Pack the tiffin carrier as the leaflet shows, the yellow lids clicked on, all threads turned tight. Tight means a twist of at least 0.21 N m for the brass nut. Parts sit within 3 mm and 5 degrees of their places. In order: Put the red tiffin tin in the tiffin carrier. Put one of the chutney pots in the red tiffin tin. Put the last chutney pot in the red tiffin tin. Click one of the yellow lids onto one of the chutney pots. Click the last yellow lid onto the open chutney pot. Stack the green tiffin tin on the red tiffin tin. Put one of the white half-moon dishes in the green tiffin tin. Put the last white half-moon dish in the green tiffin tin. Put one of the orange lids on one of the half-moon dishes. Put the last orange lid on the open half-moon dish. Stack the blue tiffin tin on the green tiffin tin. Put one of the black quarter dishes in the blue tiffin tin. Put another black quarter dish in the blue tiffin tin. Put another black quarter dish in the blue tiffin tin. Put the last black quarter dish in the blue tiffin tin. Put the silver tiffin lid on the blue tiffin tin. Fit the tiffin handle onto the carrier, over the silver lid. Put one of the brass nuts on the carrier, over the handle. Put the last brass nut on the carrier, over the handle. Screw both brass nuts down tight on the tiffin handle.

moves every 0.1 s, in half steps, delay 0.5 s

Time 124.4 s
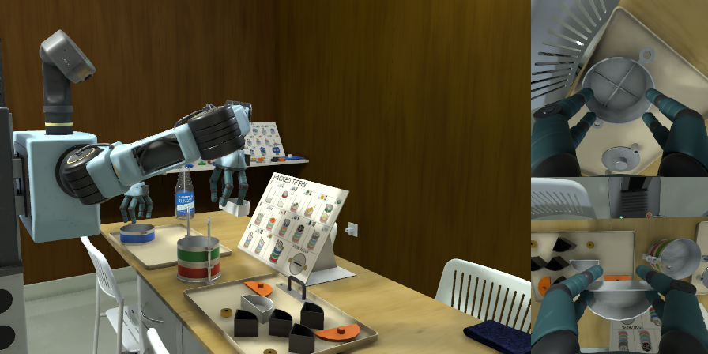C509 R474558558487599493452500588041t519471631i519529631m481544631r481455631e475511487 L386606684500600500543500590065t519541631i519459631m481459631r481541631e316539653

R436544598
R448570577504500497500
R468596547
R485612521
R495620506
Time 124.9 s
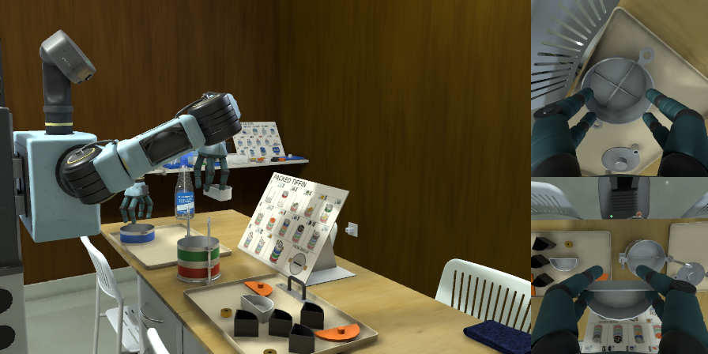C509 R458558584490599494451501587041t519471631i519529631m481544631r481455631e471507511 L386606684500600500543500590065t519541631i519459631m481459631r481541631e316539653

R498620499
R499604497
R499580497
R499548497
R500522496
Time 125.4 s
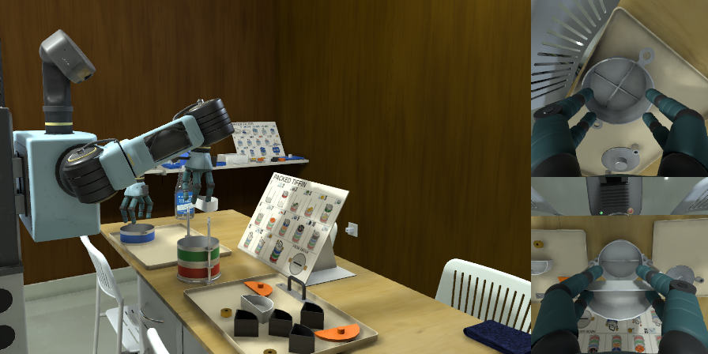C509 R451576594491599494451501587041t519471631i519529631m481544631r481455631e469514522 L386606684500600500543500590065t519541631i519459631m481459631r481541631e316539653

hold
hold
R499500497
hold
R499502497503498499500m500503500r500498500
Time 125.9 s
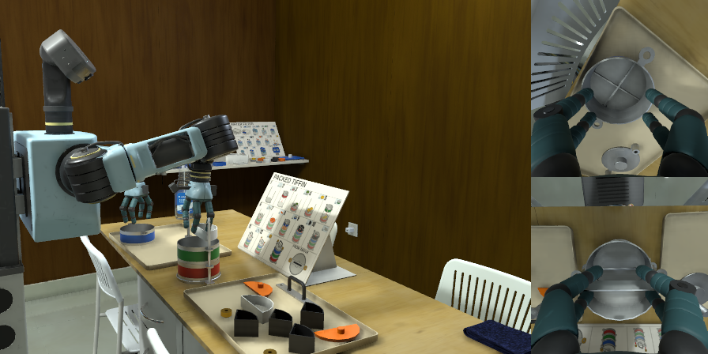C509 R451592595491599495451500587041t519471631i519529631m481544631r481455631e470520524 L386606684500600500543500590065t519541631i519459631m481459631r481541631e316539653

R498510495m500504500r500497500
R498520495m500505500
R500532496m500506499r500495500
R501540498501500498500m500507499r500494500
R503544499r500492500
R501542498
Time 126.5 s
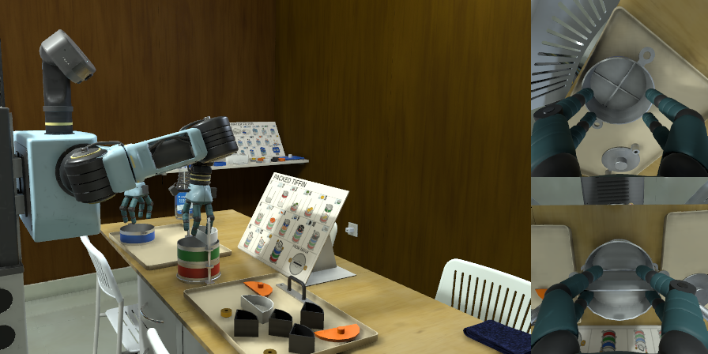C509 R451593594491600496451499587041t519471631i519529631m481545631r481456631e471521523 L386606684500600500543500590065t519541631i519459631m481459631r481541631e316539653

R501532498
R501526498
R499520497
R499516497
hold
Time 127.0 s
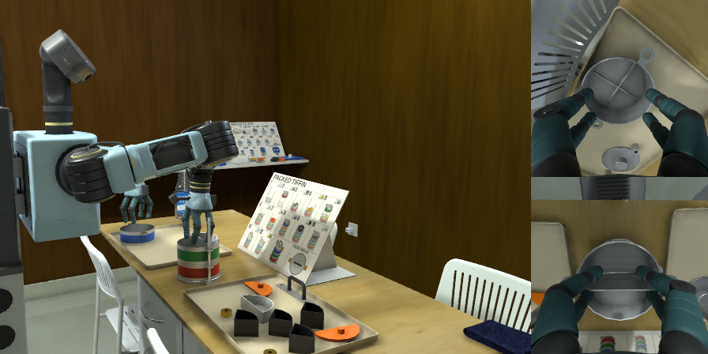C509 R451600594492600496450500587041t519471631i519529631m481545631r481456632e471524524 L386606684500600500543500590065t519541631i519459631m481459631r481541631e316539653

hold
hold
Rt500497500i500503500m500492500r500507499
Rm500483500r500517499
Rr500516499
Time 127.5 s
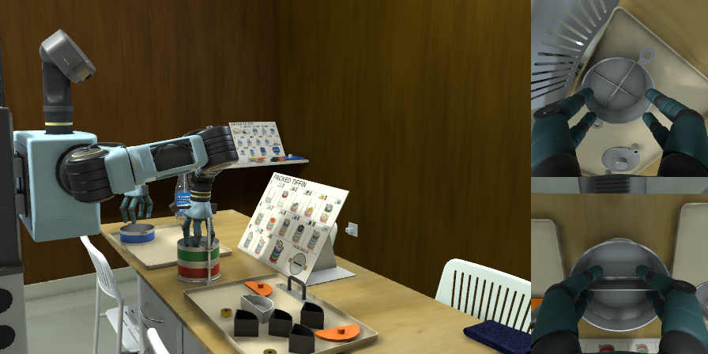C509 R451605594492600496450500587041t519471631i519529631m481545631r481456632e471526525 L386606684500600500543500590065t519541631i519459631m481459631r481541631e316539653

Ri500501500r500511499
hold
hold
hold
hold
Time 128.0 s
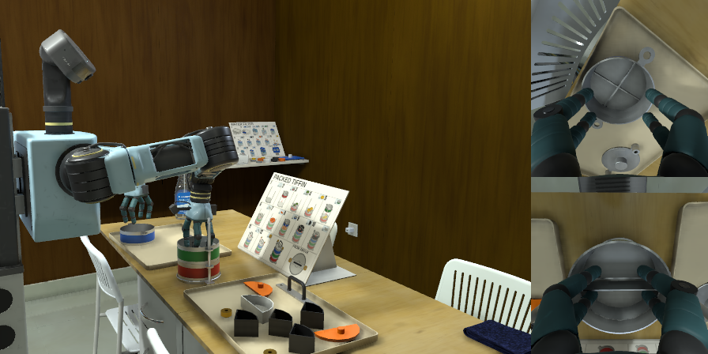C509 R451605594492600496450500587046t519469631i519531631m481533631r481467631e471526525 L386606684500600500543500590065t519541631i519459631m481459631r481541631e316539653

hold
R499476497t500501500i500499500m500502500r500498501
R499448497
R499410497r500499500
R500384496
R506368487
R514366471
R530380444501500498500
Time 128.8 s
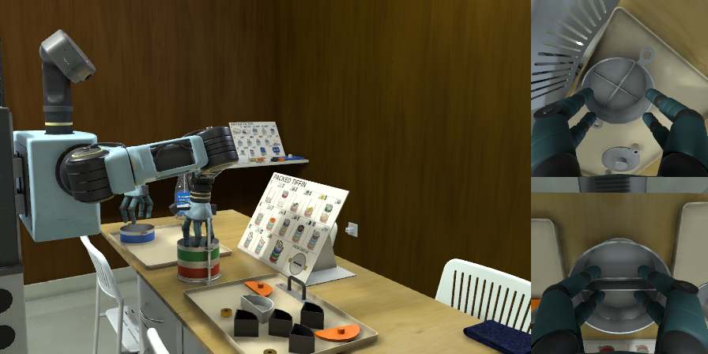C509 R451602594492600496450500587046t519469631i519531631m481529631r481470631e471525524 L386606684500600500543500590065t519541631i519459631m481459631r481541631e316539653

R544404417502500496500
R558442393503500495500
R567478379504502493500
R571504372502502492500
R571520372502502492500
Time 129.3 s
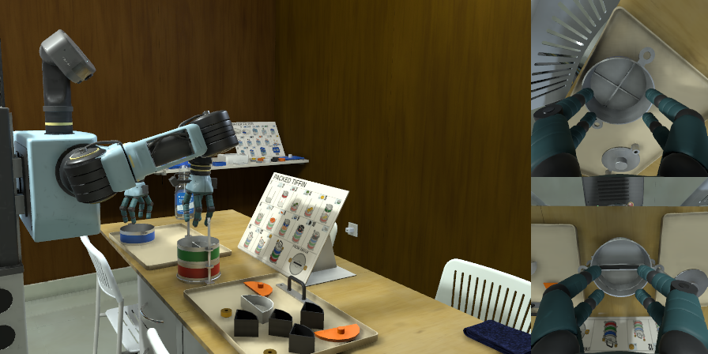C509 R453579592492600497450499587045t519469631i519530631m481530631r481470631e471514517 L385606684500600500543500590065t519541631i519459631m481459631r481541631e316539653

R571528372502502492500
R571530372502502492500e491530370
R572532370502502492500e481536372
R571536372502500492500e472540377
R568550377502502492500
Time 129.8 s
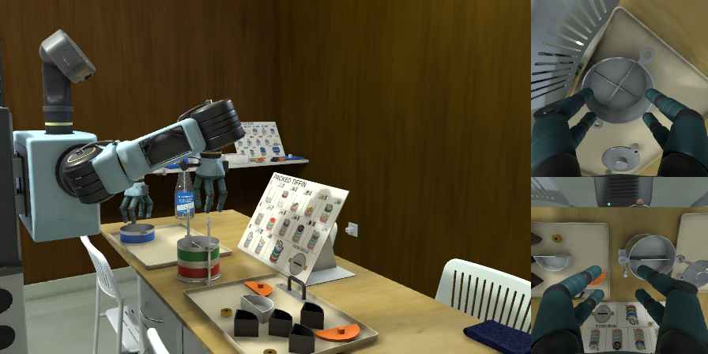C509 R467571568497600500451499587045t519469631i519530631m481530631r481470631e475512491 L386606684500600500543500590065t519541631i519459631m481459631r481541631e316539653

R563564384502502492500
R554582402501502494500
R543598419
R531610442499500497500
R520616461
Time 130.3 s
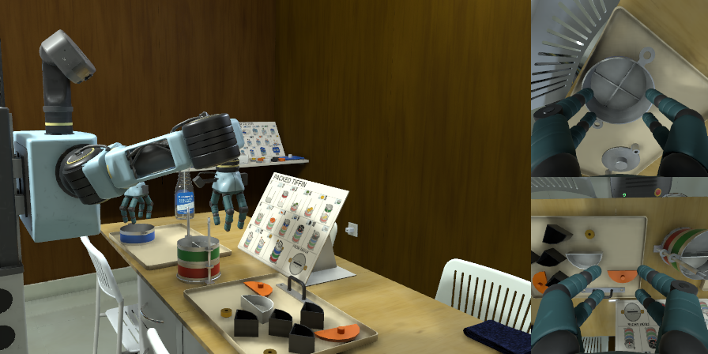C509 R480577545502600503452499588045t519469631i519530631m481530631r481470631e472520465 L386606684500600500543500590065t519541631i519459631m481459631r481541631e316539653

R509604478
R502584487
R499552493
hold
hold
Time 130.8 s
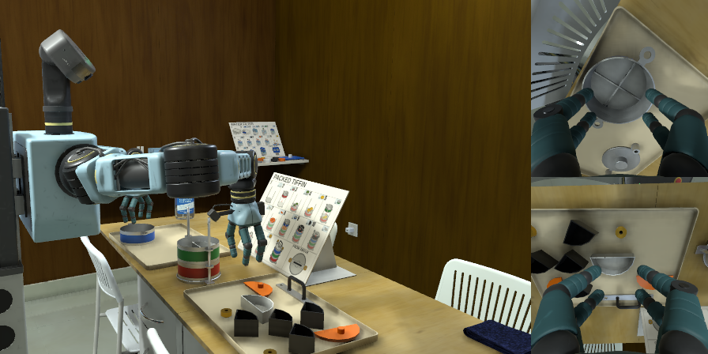C509 R491598527505600504453499588045t519469631i519530631m481530631r481470631e467531452 L386606684500600500543500590065t519541631i519459631m481459631r481541631e316539653

hold
hold
R500508500t500495500i500505500m500505500r500495500
R500518500
R498534499e508500511
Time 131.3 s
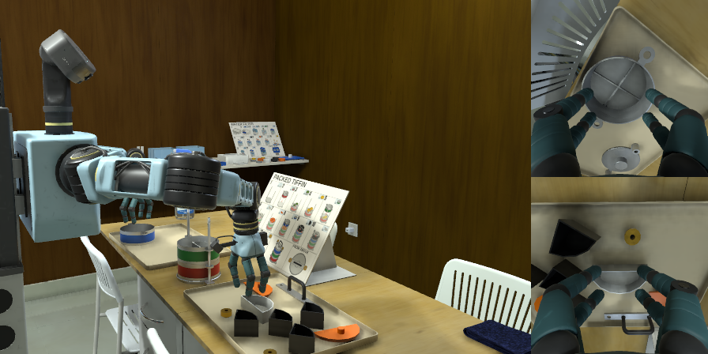C509 R491609526506600503453500588045t519469631i519530631m481530631r481470631e467534453 L386606684500600500543500590065t519541631i519459631m481459631r481541631e316539653

R496546498t500499500
R496554498
R498554499m500501500r500499500e509522509
R499538497e504518506
hold
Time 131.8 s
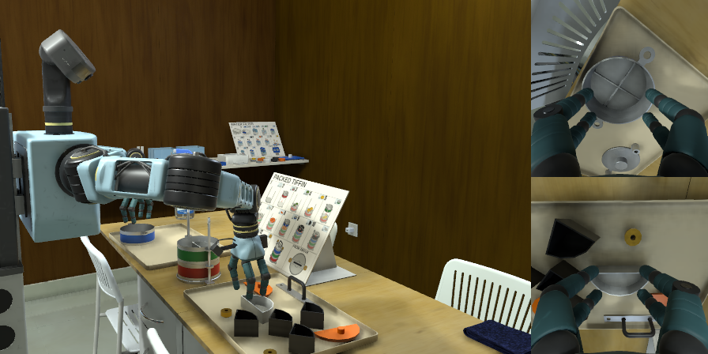C509 R491612526506600503453500588054t519465631i519535631m481534631r481466631e468534454 L386606684500600500543500590065t519541631i519459631m481459631r481541631e316539653

hold
R498500499
hold
hold
hold
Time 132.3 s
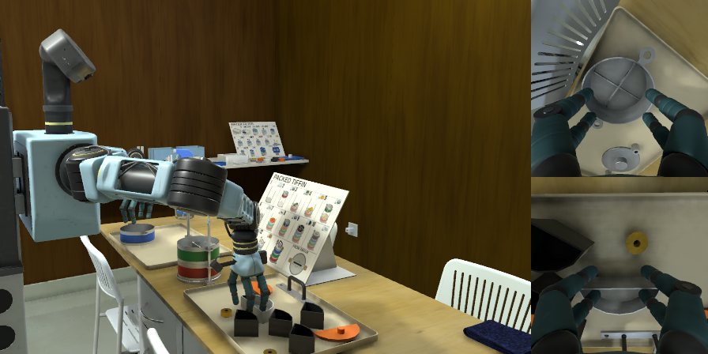C509 R491621526506600503453500588054t519465631i519535631m481535631r481465631e469536456 L386606684500600500543500590065t519541631i519459631m481459631r481541631e316539653

Rt500507500i500493500m500510500r500490500
Rm500511500
Rr500491500
Rr500495500
Ri500499500m500503500r500496500
Rm500505500r500494500
Rm500507499r500493500
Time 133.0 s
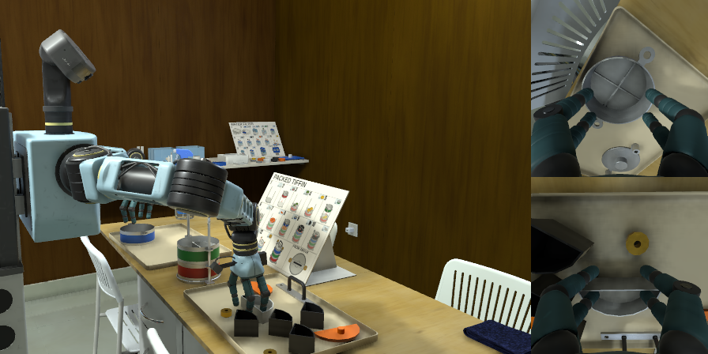C509 R491621526506600503453500588043t519471631i519530631m481543631r481458631e469536456 L386606684500600500543500590065t519541631i519459631m481459631r481541631e316539653

Rm500509499r500492500
Rm500511498r500490499
Rm500513498r500488498
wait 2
R499476497
R499450497
R498418499
R498396499
R498382499
R498376499
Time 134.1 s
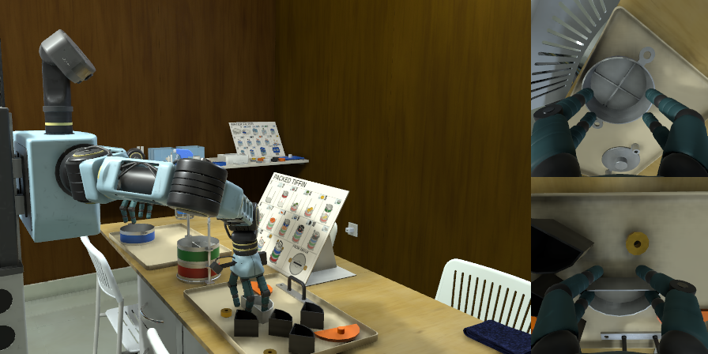C509 R491621526506600503453500588041t519472631i519529631m481544631r481457631e469536455 L386606684500600500543500590065t519541631i519459631m481459631r481541631e316539653

R496374504
R491380513500496500500
R483400525500472500500e507464517
R477422538500446500500
R472444551498424499500
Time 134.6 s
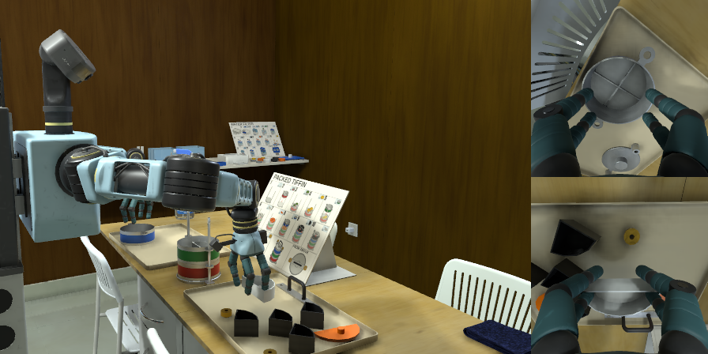C509 R491600526506600504453500588041t519472631i519529631m481545631r481456631e466533451 L386606684500600500543500590065t519541631i519459631m481459631r481541631e316539653

R466460559500412500500
R462470566501406498500
R462476568503404499500
R462476571503404499500
R460476572502404501500
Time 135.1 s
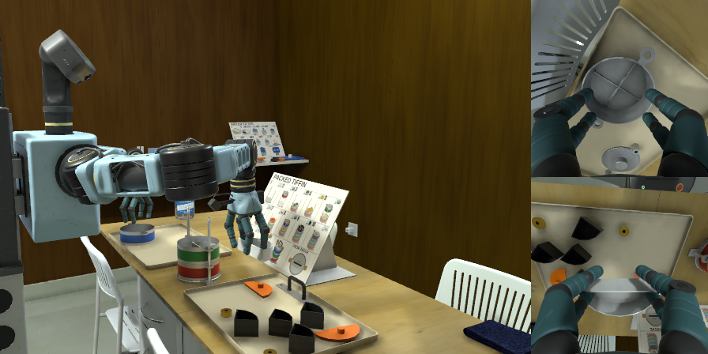C509 R488580532506600505433500574041t519472631i519529631m481545631r481456631e467527454 L386606684500600500543500590065t519541631i519459631m481459631r481541631e316539653

R460476572502404501500e522476567
R460476572503404499500
R460476572503404499500
R460478572502404501500
R460478572502404501500
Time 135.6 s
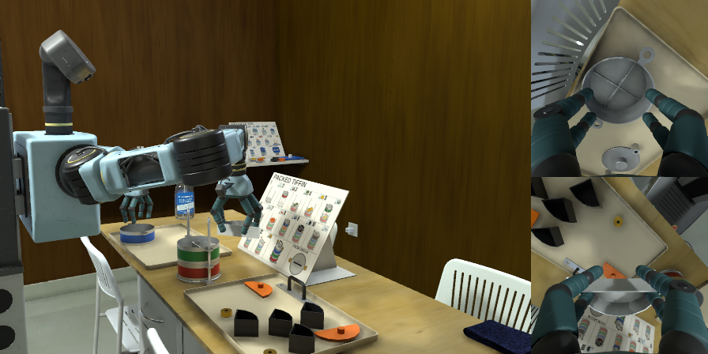C509 R480574546501600508401500515041t519472631i519529631m481545631r481456631e473522466 L386606684500600500543500590065t519541631i519459631m481459631r481541631e316539653

R460478572502404501500
R462476572504404502500
R460476572504404502500e501490588
R460476572502404501500
R460476572502404501500
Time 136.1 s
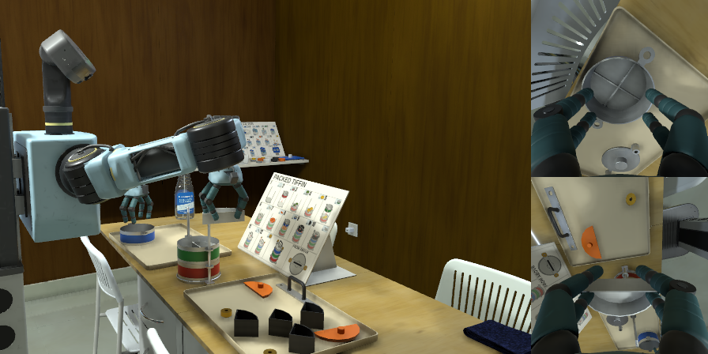C509 R472570562495600507414500449041t519472631i519529631m481545631r481456631e476519481 L386606684500600500543500590065t519541631i519459631m481459631r481541631e316539653

R460476572502404501500
R460478572501404503500
R462484568501404503500
R464492563502406501500
R468514555502418501500
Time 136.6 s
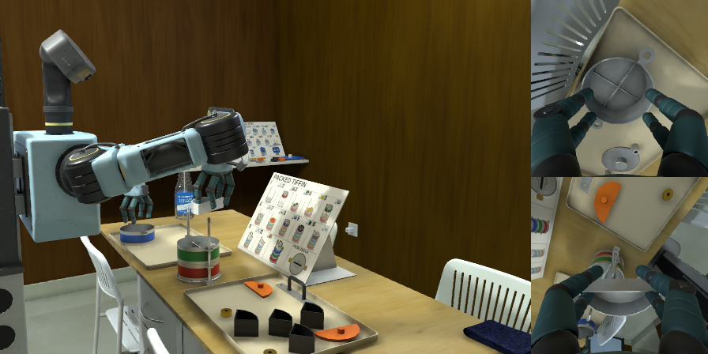C509 R464565577490599503467499406041t519472631i519529631m481545631r481456631e477517499 L386606684500600500543500590065t519541631i519459631m481459631r481541631e316539653

R471538548502434501500
R479572532502458501500
R489598517
R496616504
R498618499
